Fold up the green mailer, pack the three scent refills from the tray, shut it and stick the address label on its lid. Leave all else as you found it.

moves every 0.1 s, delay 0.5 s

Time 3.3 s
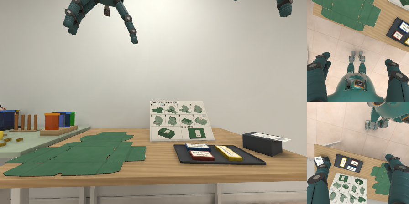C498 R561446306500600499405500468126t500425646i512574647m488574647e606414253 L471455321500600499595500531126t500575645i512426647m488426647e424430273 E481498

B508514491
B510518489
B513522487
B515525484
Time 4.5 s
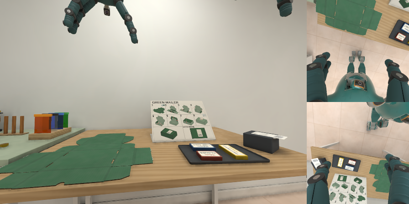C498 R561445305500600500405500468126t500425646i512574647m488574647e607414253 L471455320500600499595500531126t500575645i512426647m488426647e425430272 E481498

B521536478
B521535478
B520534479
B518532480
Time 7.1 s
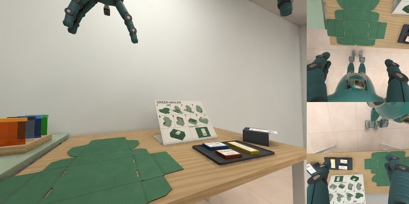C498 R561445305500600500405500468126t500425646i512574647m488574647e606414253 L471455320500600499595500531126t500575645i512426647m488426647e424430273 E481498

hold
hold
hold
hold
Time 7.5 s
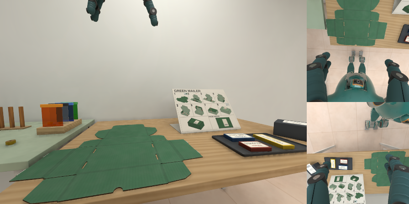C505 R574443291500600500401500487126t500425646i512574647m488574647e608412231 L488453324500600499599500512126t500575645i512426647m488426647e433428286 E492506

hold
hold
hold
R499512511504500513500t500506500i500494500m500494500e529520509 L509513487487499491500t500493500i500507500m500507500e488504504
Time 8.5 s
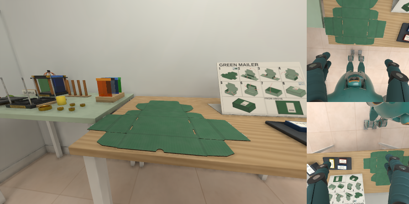C515 R586442271493600502401493513126t500427646i512572647m488572647e609412204 L514452320505600492599494487126t500573646i512428647m488428647e448425301 E507516

R471509534502503531500t500507500i500489500m500489500 L509481486466488483500t500494500i500511500m500511500
R468504534500504531500t500507500i500489500m500489500 L506474494467487484500t500493500i500511500m500511500
R466501535498505531500t500508500i500488500m500488500 L504472503467486485500t500492500i500511500m500511500
R465498538497506530500t500508500i500488500m500488500 L504472514468484486500t500491500i500512500m500512500
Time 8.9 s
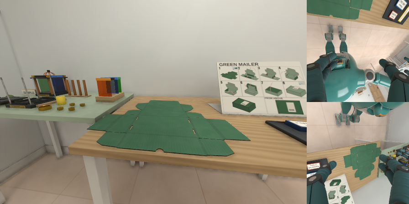C515 R580452284449585513415448512100t500440646i512557647m488557647e627432211 L522457306536580451593463507100t500560646i512443647m488443647e437438308 E507516

R464495540495507530500t500509500i500488500m500488500e503545539 L503473523468483487500t500491500i500512500m500512500
R463494541493508530500t500509500i500490500m500490500 L500474533469482488500t500491500i500511500m500511500
R464494543491509528500t500509500i500495500m500495500 L498477543470479489500t500491500i500506500m500506500
R467496546489512526500t500512500i500496500m500496500 L496484554471477490500t500489500i500504500m500504500
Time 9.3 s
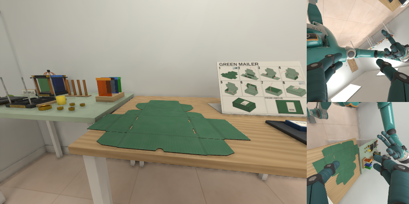C515 R567455299417553518449415513079t500448646i512544647m488544647e635447220 L526447299562537431577455545079t500552646i512456647m488456647e427453312 E507516

R472497546489513523500t500512500 L495489556474477491500t500488500
R484499529493509514500t500506498i500493498m500493498 L496495537484485495500t500493498i500507498m500507498
R495500510497504505500t500503500i500499500m500499500 L498498513t500497500i500501500m500501500
Rt500502500 Lt500498500i500499500m500499500
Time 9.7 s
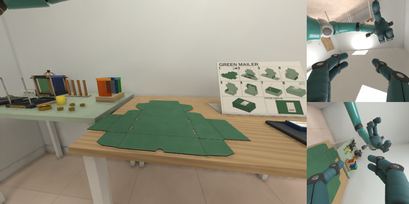C515 R550452317404513524493403523055t500458646i512530647m488530647e636467237 L528434309582492443553473580055t500542646i512470647m488470647e418466311 E507516

hold
hold
hold
R513491522501513506500 L501501528494487499500
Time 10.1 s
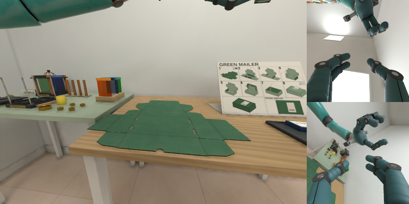C515 R538450334408487538528411536037t500471646i512525647m488525647e631480252 L527429331591467477525501597037t500529646i512475647m488475647e413474309 E507516

R526482543501526511500 L500502556489474497500
R534481549500530513500 L494505567487470497500
R539483546500531514500 L488507566486470497500
R545489541499532514500 L480511564485470498500
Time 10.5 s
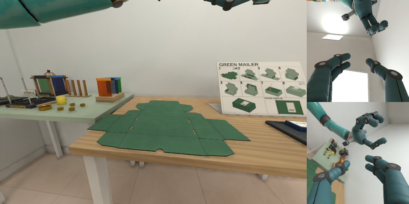C515 R538450335409486539529411536036t500473645i512525647m488525647e631480252 L527429331592467477524501597036t500527646i512474647m488474647e413474309 E507516

R548494536497533514500e497497506 L475514562485470498500
R549502531495533514500e496495508 L469517558486470498500
R545512527492530514500e494498511 L464521554485471498500
R525530527486521514500e490500517 L459525549484471498500
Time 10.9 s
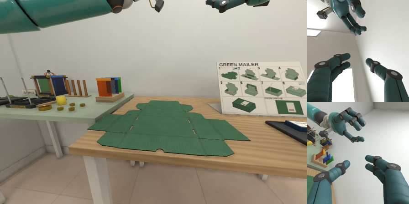C515 R550443352431473568553417521036t500473645i512526647m488526647e631480253 L526430355592464516490516598036t500527646i512474647m488474647e412476309 E507516

R505546528480512513500e487501521 L458528543483473499500
R495555527477505513500e487501520 L464539535478479503500
R493558525475501514500e488500517 L475549525472486507500e496477499
R495557520475501514500e489499515 L491552509471496510500e497472499
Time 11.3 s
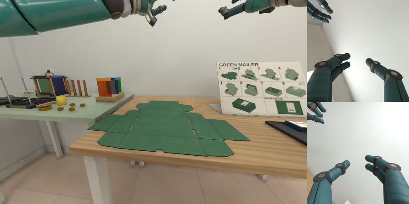C515 R572442368476468592572431495036t500473645i512526647m488526647e629480255 L514437382574470560451536579036t500527646i512474647m488474647e411478309 E507516

R496555516476501514500e490499513 L504552496472505511500e498470498
R495553511477501514500e490499512 L506549488473511512500e499475498
R495549507477502514500e491498511 L506541482476515512500e500491499
R495552503476503514500e490500512 L502542479478516512500e502506501
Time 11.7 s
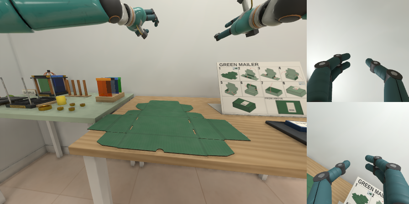C515 R575463380495495600584446501036t500473645i512526647m488526647e625480263 L497453400548495587427553543036t500527646i512474647m488474647e409475308 E507516

R495555499473504514500e489501512 L490550481478515513500e499511501
R494556494470504515500e487502513 L478555483479513513500
R494554487469504515500e487504512 L470560484480510512500
R493548482469504515500e488503510 L466558485482508509500
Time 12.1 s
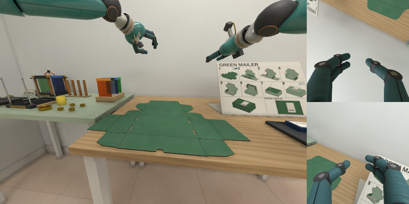C515 R573488386494528596594469515036t500473645i512526647m488526647e620481269 L497476398552537577420553529036t500527646i512474647m488474647e408465307 E507516

R491542478469504516500 L463558486483506508500
R488533476470504517500 L461555486485504508500
R485523474472502519500 L459553485486502508500
R485515476476501518500 L462546486488501507500
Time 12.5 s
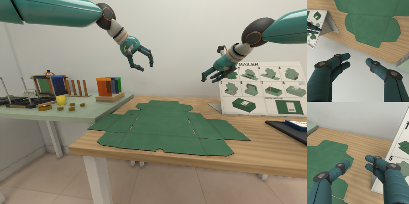C515 R570512385489563577599497517036t500473645i512526647m488526647e615481275 L491499389555568548417547530036t500527646i512474647m488474647e407468307 E507516

R490507486486501511500 L478525493493501504500
L494507498
hold
hold
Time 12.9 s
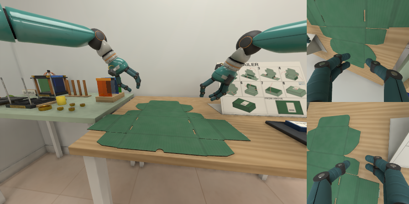C515 R566530375473586543596528506036t500473645i512526647m488526647e610484279 L474524382549583526413543526036t500527646i512474647m488474647e404475305 E507516

R500503500 L500503500
R499514499 L499514500
R499524498 L499524500
R498527498 L499528500
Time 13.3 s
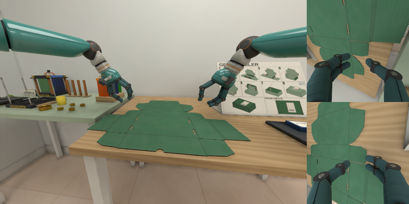C515 R562533369461587529591541499036t500473645i512526647m488526647e607486281 L466534379545587518412541523036t500527646i512474647m488474647e402479304 E507516

R498525499 L498524500
R499518499 L499518500
R500511499 L500511500
R500505500 L500506500
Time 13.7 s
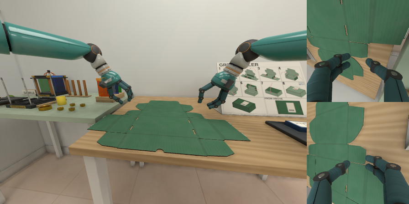C515 R562537369461587529591541499036t500473645i512526647m488526647e607487281 L466538378545588518412541523036t500527646i512474647m488474647e402480304 E507516

R500503500 L499503500
L499503500
R500502500m500502500
L500502501
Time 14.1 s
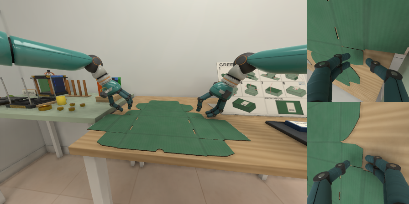C515 R561546368461587529591541499036t500473645i512526647m488526647e606493280 L466547378545588518412541523036t500527646i512474647m488474647e403486304 E507516

R498502499m500503501 L502503499
R493502494 L506503493
R490502487m500504501 L508503485
R493502479 L506503477
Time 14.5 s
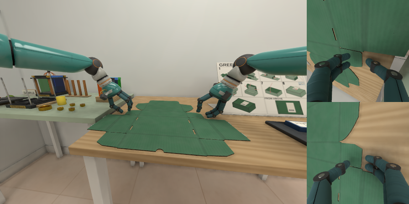C515 R561547369461587529591541499035t500473645i512526647m488524646e606493280 L465549378545588518412541523036t500527646i512474647m488474647e403487303 E507516

R498502472 L503503471t500502500
R501502467 L502503467
R502502464499501500500m500505502 L502503464t500503501
R502502461 L502503461t500504501
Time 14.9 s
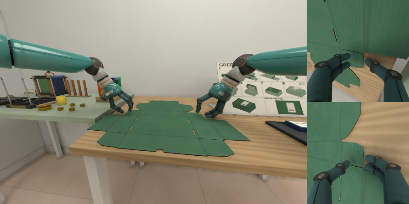C515 R559547367461587529591541499035t500473645i512526647m488525646e606493279 L467549377545587518412541523035t500526645i512474647m488474647e402487303 E507516

R502502460m500506502 L502503460499501499500
R502502461 L502503460t500504501
R502502463m500507502 L502503463t500504501
R502502468 L502503468t500504501
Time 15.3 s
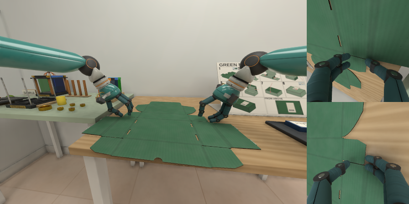C515 R558547355461587529591541499035t500473645i512526647m488524646e614494272 L468549365545587519411540523034t500525645i512474647m488474647e395486299 E507516

R501502475 L502503475t500505501
R501503486 L501504486
Rm500507501
Lt500504502
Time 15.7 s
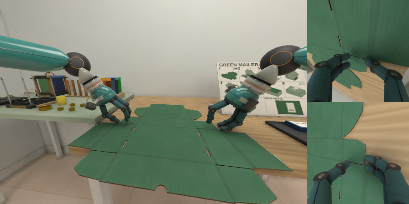C515 R559546339462588529591541498035t500473645i512526647m488525646e623493261 L469549348545587519412541524035t500526645i512474647m488474647e386483292 E507516

Lt500505502
R500500499 L500501498
R500494500m500508502 L500495499
R502489501500499502500 L496489497498500498500
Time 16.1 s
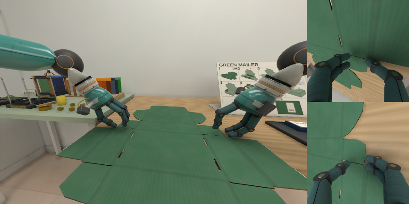C515 R559546331461587529591541498035t500473645i512526647m488525647e628491255 L469549341545587519412541524035t500527645i512474647m488474647e382482289 E507516

R505489502501495508500m500501500 L485486491497500491500t500501500
R509493503502492514500m500495499 L475488484496499484500t500497499
R511494504503491516500 L474491478496499481500
R511494504503491516500m500496499 L478495474496499481500t500497499
R510495505503491516500 L482499470496499482500
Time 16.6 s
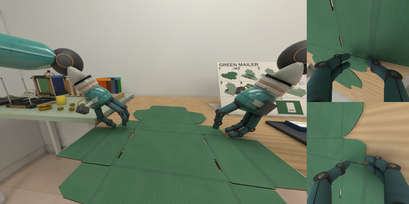C515 R559545330461588529591541498038t500473645i512526647m488529647e628490255 L469548340545587518412541524038t500529646i512474647m488474647e382481288 E507516

R510496505503490517500 L485502468496499482500
R510496506503490517500 L486504466496500481500
R509496506503491515500 L488505465496500481500e489501472
R507496506503492513500 L489504468496499483500e491505474
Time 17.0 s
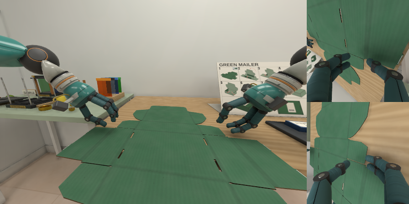C515 R562541332445579527583555508037t500473645i512526647m488528647e630491250 L461542334562578514422559520038t500529646i512474647m488474647e372477277 E507516

R507497505502493512500 L491504472497499485500e492514474
R505498504502495509500 L493507472497500485500e492529468
R502500502501497505500 L494510469496500483500e494541462
L495513468496499482500e499548459
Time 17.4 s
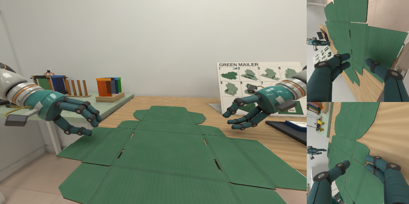C515 R567539334424561521565573521036t500473645i512526647m488527647e628499249 L454542320580559511440579514036t500527645i512474647m488474647e364474262 E507516

L498516470496499482500e505553457
L503520473496499482500e514559461
L509526476495499481500e523563465
L510523483496499485500e523549476
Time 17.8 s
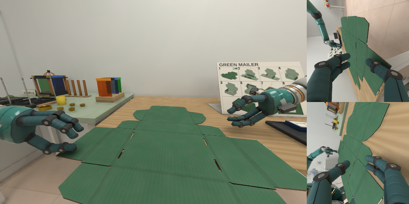C515 R570537336413546514548582530036t500473645i512526647m488527647e624505253 L450543307592538510461591509036t500527645i512474647m488474647e361480249 E507516

L506512492e512523490
Le503505498
hold
hold
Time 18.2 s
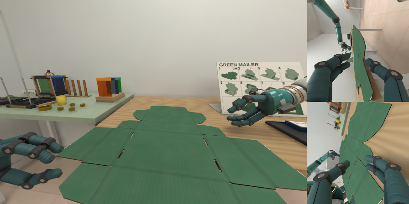C515 R570537336412545514547583531036t500473645i512526647m488527647e624505253 L449549294599513510487599503036t500527645i512474647m488474647e363503231 E507516

L516500498e507511496
L533500496e515522492
L539500495e519526491
L538500495t500496500i500504500m500504500e520525492
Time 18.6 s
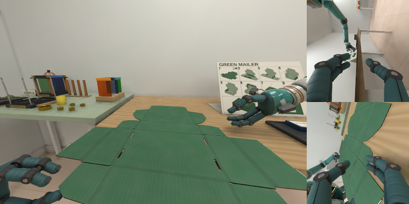C515 R570537336412545514547583531036t500473645i512526647m488527647e624505253 L452554290599500511500600499036t500527645i512474647m488474647e369516225 E507516

R500500500 L538500495t500495500i500505500m500505500
L536499496t500495500i500505500m500505500
L522500497500500500500t500495500i500505500m500505500
L507500499t500495500i500505500m500505500
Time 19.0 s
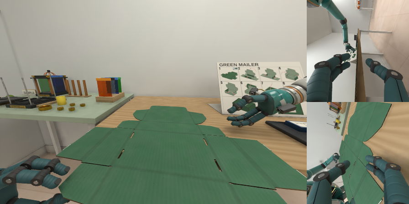C515 R570537336412545514547583531036t500473645i512526647m488527647e624505253 L459555289599500511500600499036t500527645i512474647m488474647e372521223 E507516

Lt500495500i500505500m500505500
Lt500495500i500505500m500505500
Lt500495500i500505500m500505500
Lt500495500i500505500m500505500
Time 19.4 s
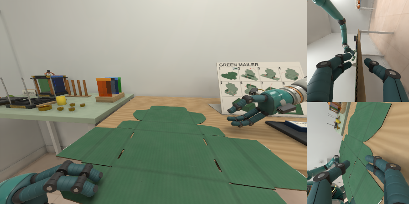C515 R570537336412545514547583531036t500473645i512526647m488527647e624505253 L475554287599500511500600499028t500523645i512478647m488478647e379530221 E507516

Lt500495500i500505500m500505500
L500501500501500500500t500495500i500505500m500505500
L500506500506500499500t500495500i500505500m500505500
L500511500512500498500t500495500i500505500m500505500
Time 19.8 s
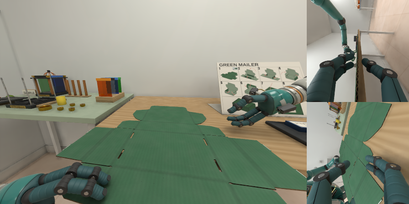C515 R570537336412545514547583531036t500473645i512526647m488527647e624505253 L477554286599500511500600499016t500517645i512484647m488484647e380530222 E507516

L500513501515500498500t500499499i500501499m500501499
L500513502515500499500t500495497i500505497m500505497
L500513503515500499500t500489494i500509495m500509495e513511502
L500513503515500498500t500487493i500511495m500512495e513511504
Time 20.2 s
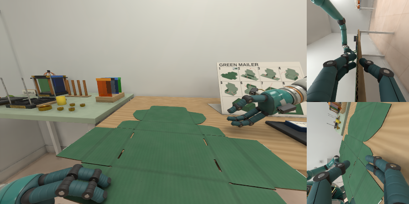C515 R570537336412545514547583531036t500473645i512526647m488527647e624505253 L477555286599500511500600500005t500511645i512489647m488489647e380530222 E507516

L501513504514500498500
L501512505513500499500
L500507503508500499500
L500502501503500500500
